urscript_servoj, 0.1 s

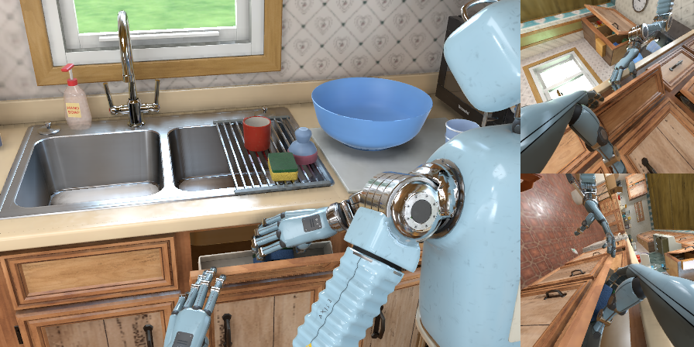R joints 68 15 -84 101 12 -46 20, 419 258 813, 56 -2 -83, 5 100 1, 82, tips 17 40 127, 25 138 127, 7 138 127, -11 139 122, -27 141 106. L joints -17 34 29 59 -39 80 62, 303 454 739, 59 -30 -75, -66 36 -66, 108, tips 16 -23 126, 27 -188 108, 2 -201 111, -11 -191 108, -27 -137 106. Torso joints 357. Camera -560 566 1596, 84 -22 -49, -25 -97 0
servoj([1.1904, 0.2675, -1.4655, 1.7583, 0.2150, -0.8020, 0.3458]) # right
rq_move(62) # right
set_thumb([0.017, 0.040, 0.127]) # right
set_index([0.025, 0.138, 0.127]) # right
set_middle([0.007, 0.138, 0.127]) # right
set_ring([-0.011, 0.139, 0.122]) # right
set_little([-0.027, 0.141, 0.106]) # right
servoj([-0.2985, 0.5849, 0.5091, 1.0371, -0.6722, 1.3915, 1.0824]) # left
rq_move(0) # left
set_thumb([0.016, -0.023, 0.126]) # left
set_index([0.027, -0.188, 0.108]) # left
set_middle([0.002, -0.201, 0.111]) # left
set_ring([-0.011, -0.191, 0.108]) # left
set_little([-0.027, -0.137, 0.106]) # left
set_torso([0.357])

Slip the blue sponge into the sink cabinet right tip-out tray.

servoj([1.1646, 0.3564, -1.4671, 1.8462, 0.2057, -0.8031, 0.3404]) # right
rq_move(63) # right
set_thumb([0.016, 0.040, 0.127]) # right
set_little([-0.028, 0.141, 0.106]) # right
servoj([-0.3018, 0.5898, 0.5014, 1.0466, -0.6841, 1.3694, 1.0963]) # left
set_middle([0.002, -0.198, 0.115]) # left
set_ring([-0.013, -0.189, 0.110]) # left
set_little([-0.028, -0.137, 0.106]) # left
